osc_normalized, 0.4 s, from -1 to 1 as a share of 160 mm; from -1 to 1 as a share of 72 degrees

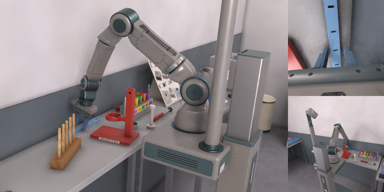R 596 41 22, 23 0 -97, 97 4 23, 36. Base. Camera -437 1356 701, 45 -84 -30, -87 -49 7

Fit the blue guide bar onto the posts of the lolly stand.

[0.000, -0.001, -0.017, 0.000, 0.000, 0.000, 0.34, 0.000, 0.000, 0.000]
